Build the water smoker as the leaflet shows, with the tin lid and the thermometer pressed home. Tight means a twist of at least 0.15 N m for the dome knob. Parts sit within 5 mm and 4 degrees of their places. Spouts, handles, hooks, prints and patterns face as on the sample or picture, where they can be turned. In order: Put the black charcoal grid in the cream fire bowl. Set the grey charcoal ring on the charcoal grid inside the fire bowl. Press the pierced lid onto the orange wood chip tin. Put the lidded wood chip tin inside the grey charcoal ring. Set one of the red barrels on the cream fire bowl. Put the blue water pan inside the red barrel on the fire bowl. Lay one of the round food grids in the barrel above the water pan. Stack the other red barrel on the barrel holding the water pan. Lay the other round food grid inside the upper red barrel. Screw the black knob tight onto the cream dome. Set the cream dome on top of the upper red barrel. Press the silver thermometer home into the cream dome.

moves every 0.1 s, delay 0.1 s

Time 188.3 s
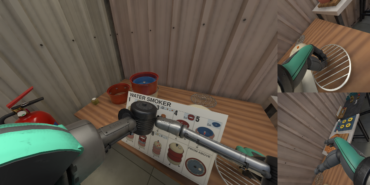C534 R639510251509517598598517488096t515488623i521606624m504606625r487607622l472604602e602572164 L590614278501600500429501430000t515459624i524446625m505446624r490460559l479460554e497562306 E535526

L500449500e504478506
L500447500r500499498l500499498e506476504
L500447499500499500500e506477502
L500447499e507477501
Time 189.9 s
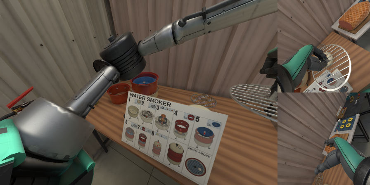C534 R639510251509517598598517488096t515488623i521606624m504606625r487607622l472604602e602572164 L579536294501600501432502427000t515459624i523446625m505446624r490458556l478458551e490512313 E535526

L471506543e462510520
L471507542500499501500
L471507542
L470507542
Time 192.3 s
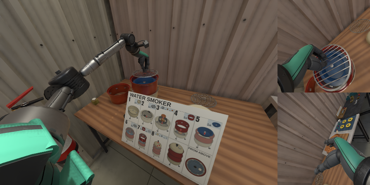C534 R639510251509517598598517488096t515488623i521606624m504606625r487607622l472604602e602572164 L505556403499600500437499422000t515459624i523446625m506446625r490457556l478458551e434532325 E535526

L498510503i498510496m500509495
L499505500
hold
L500500500
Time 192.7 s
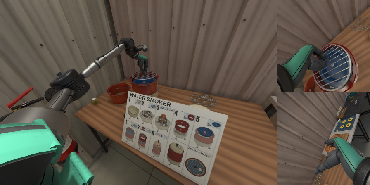C534 R639510251510517598598517488096t515488623i521606624m504606625r487607622l472604602e602572164 L504561405499600501437500422000t515459624i524447625m507446625r490457556l478458551e434533325 E535526

hold
hold
L499507500503499499500
L499514500506498498500
L499520499505498498500
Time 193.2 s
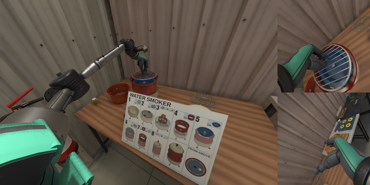C534 R639510251509517598598517488096t515488623i521606624m504606625r487607622l472604602e602572164 L504562405499600503438501422000t515459624i524447625m507446625r490457556l478458551e433534324 E535526

L499523500503499499500
L499521500
L500516500
L500510500
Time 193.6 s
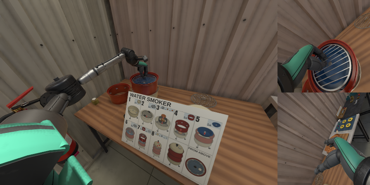C534 R639510251509517598598517488096t515488623i521606624m504606625r487607622l472604602e602572164 L504572405501600508439507421000t515459624i524447625m507446625r490457556l478458551e428539323 E535526

L500507500t502481492
hold
hold
hold
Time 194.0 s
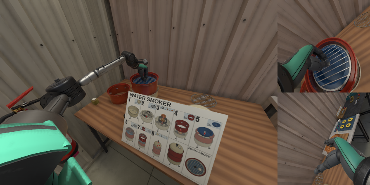C534 R639510251510517598598517488096t515488623i521606624m504606625r487607622l472604602e602572164 L504574405501600508439507421000t515459624i524447625m507446625r490457556l478458551e428539323 E535526

L500502500t502486494i498507497m499507496
Lt501495498i499502499m499503499
Lt500501500i500499500m500499500
Lt500501500i500499500m500499500
Lt500502500i500498500m500498500
Lt500502500i500498500m500498500
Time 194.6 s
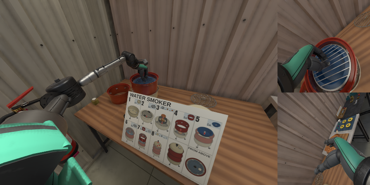C534 R639510251510517598598517488096t515488623i521606624m504606625r487607622l472604602e602572164 L504575405501600508439507421001t515461624i524445625m507445625r490457556l478458551e428539323 E535526

Lt500506500i500494500m500494500r500501501l500501501
Li500495500r500500503l500501504
Lr500502506l500501503
Lr500501503l501501505
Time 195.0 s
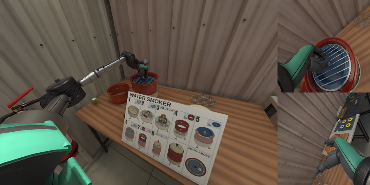C534 R639510251510517598598517488096t515488623i521606624m504606625r487607622l472604602e602572164 L504575405501600508439507421012t515466624i524440625m507439625r490458558l478459553e428539323 E535526

Lm499500500r500503504l501501504
Lr500502504l501501504
hold
hold
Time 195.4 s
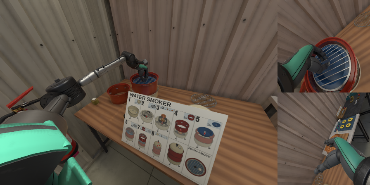C534 R639510251510517598598517488096t515488623i521606624m504606625r487607622l472604602e602572164 L504575405501600508439507421013t515467624i524439625m506439625r490461564l479461558e428539323 E535526

L500494500r500499501l500500501
L500488500r500499501
L500485499r500499501
L500486499
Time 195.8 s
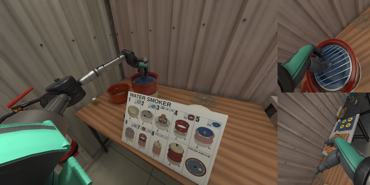C534 R639510251510517598598517488096t515488623i521606624m504606625r487607622l472604602e602572164 L504572405501600508439507421013t515467624i524439625m506439625r490460565l478461560e429539323 E535526

L500484500
L499484501
L499489500
hold
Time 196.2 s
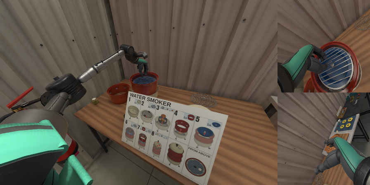C534 R639510251510517598598517488096t515488623i521606624m504606625r487607622l472604602e602572164 L504565405501600508439507421013t515467624i524439625m506439625r490460566l478461560e430537323 E535526

L500499500
hold
Li500499500
Lt500505502i500493502m500497501r500500501
Lt500519503i500479504m500486503r500502512l501501504
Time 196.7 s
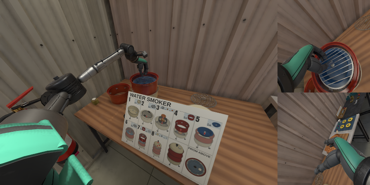C534 R639510251510517598598517488096t515488623i521606624m504606625r487607622l472604602e602572164 L504565405501600508439507421014t515467624i524439625m506439625r490460566l478461560e430537323 E535526

Lt500533502i499469502m499471503r498488541l501500525
Lt500538498i498464497m498468501r496461553l497477546
Lt501528496i497475496m498471498r497436540l492442539
Lm499481497r500451516l492438517
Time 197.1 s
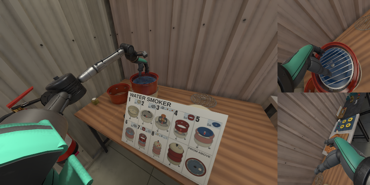C534 R639510251510517598598517488096t515488623i521606624m504606625r487607622l472604602e602572164 L504565405501600508439507421084t515503626i523401627m505408628r487438616l478452599e430537323 E535526

Lr501469500l497462498
Lr501488498l500486495
Lr500493499l500493497
hold
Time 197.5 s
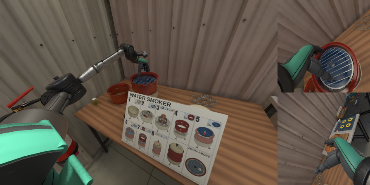C534 R639510251510517598598517488096t515488623i521606624m504606625r487607622l472604602e602572164 L504565405501600508439507421096t516512623i521394624m504394626r488395622l472399604e430537323 E535526

hold
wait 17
L500489500t499492502i500508502m500503500r500503500l500503502
L500476500t499487502i500514502m500509500r500509500l500507504
L499463500t500484501i500516501m500512500r500512500l500510505e507486502
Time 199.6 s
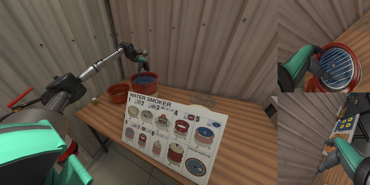C534 R639510251509517598598517488096t515488623i521606624m504606625r487607622l472604602e602572164 L504562405501600508439507421096t515509624i521399625m504395626r488395622l472399604e430536323 E535526

L495458501501499499500t500489500i500512500m500511500r500511500l501509504e505484501
L482469508504494498500t500491500i500510500m500511500r500512500l501509503e494489498
L467488515506489498500t500490500i500512500m500512500r500512500l500511501
L459509518507487497500t500488500i500510500m500512500r500512500l500512500
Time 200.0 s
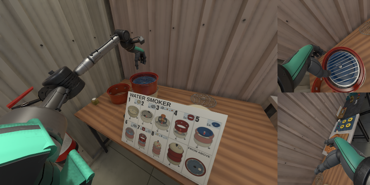C534 R639510250509517598598517488096t515488623i521606624m504606625r487607622l472604602e602572164 L496547409502599513446512417062t515491625i521418626m504412626r488413622l473414610e428531323 E535526

L458523518508487496500i500505500m500511500r500510500l500504500
L458530513508487497500t500500499m500501500l500503500
L459531507508486497500t500493499i500506499m500502499
L459532499508486497500t500499500i500501500m500503500
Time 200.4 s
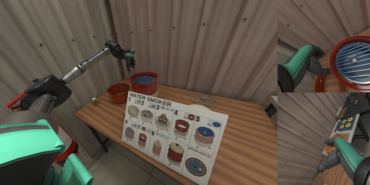C534 R639509250509517598598517488096t515488623i521606624m504606625r487607622l472604602e602571164 L481557415504597524462523411048t515485624i521423626m504420626r488422622l473420609e418535318 E535526

L459532493508486497500t500493499i500504499m500504499
L460531486508486497500t500502500i500497500m500502500
L462531481508486497500i500498500m500501500
L464533479508487497500
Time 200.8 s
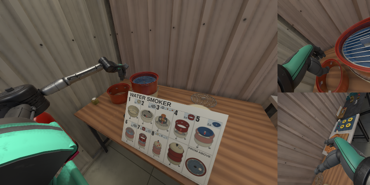C534 R639509250509517598598517488096t515488623i521606624m504606625r487607622l472604602e602571164 L463571411502593536482536408041t515481624i521425625m504423625r488423622l472421609e403537307 E535526

L467535480507489497500
L476539485505491498500
L485541491503494498500
L493534497501497499500
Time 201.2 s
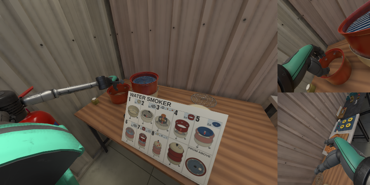C534 R639509250509517598598517488096t515488623i521606624m504606625r487607622l472604602e602571164 L451587404500589545497545411044t515483624i521424625m504424625r488423622l472421609e394535297 E535526

L497523500
L499513500
L500506500
hold
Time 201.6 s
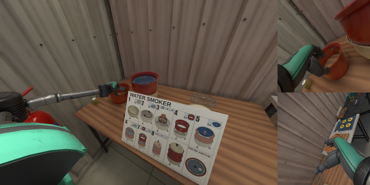C534 R639509250509517598598517488096t515488623i521606624m504606625r487607622l472604602e602571164 L449596403500589546498546411044t515483624i521424625m504424625r488423622l472421609e395536298 E535526

L500500500
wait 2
L500510499500501500500
L500521499
L500529500
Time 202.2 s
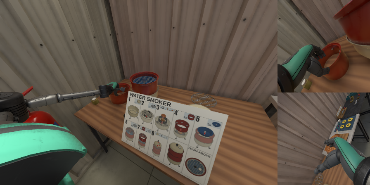C534 R639509250510517598598517488096t515488623i521606624m504606625r487607622l472604602e602571164 L450598403500589545498545411044t515483624i521424625m504424625r488423622l472421609e395536299 E535526

L500531500t500497500i500502500m500503500r500503500l500503500
L500530500t500495500i500505500m500505500r500505500l500505500
L500526500r500505500l500505500
L499519500t500496500i500504500m500505500r500505500l500505500
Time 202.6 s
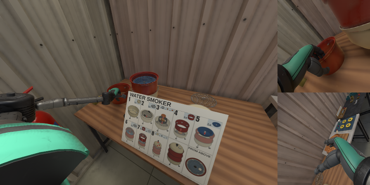C534 R639509250509517598598517488096t515488623i521606624m504606625r487607622l472604602e602571164 L450611403500589545497545411040t515481624i521426625m504426625r488425622l472424609e398539302 E535526

L500512500t500497500i500504500m500505500r500505500l500505500
L500505500t500497500i500504500m500505500r500505500l500505500
Lt500497500i500504500m500505500r500505500l500499500
Lt500496500i500504500m500505500r500505500l500499500
